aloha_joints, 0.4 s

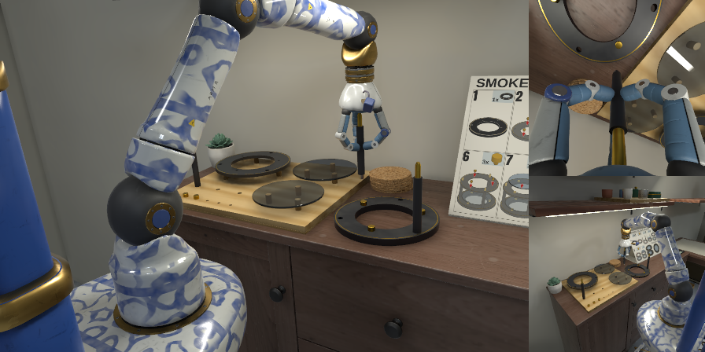R joints 17 29 2 78 -1 73 -109, 556 -134 131, -1 1 -100, -8 100 1, 10, tips 0 -12 132, 12 7 132, -12 7 132. Torso joints 406. Base. Camera -363 -544 431, 76 56 -33, 57 -82 -9
[0.293, 0.510, 0.038, 1.360, -0.012, 1.281, -1.907, 0.07, 0.000, -0.012, 0.132, 0.012, 0.007, 0.132, -0.012, 0.007, 0.132, 0.406, 0.000, 0.000, 0.000]

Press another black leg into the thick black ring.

[0.406, 0.649, 0.026, 1.169, -0.006, 1.321, -2.036, 0.15, 0.000, 0.012, 0.107, -0.019, -0.012, 0.092, 0.019, -0.012, 0.092, 0.406, 0.000, 0.000, 0.000]
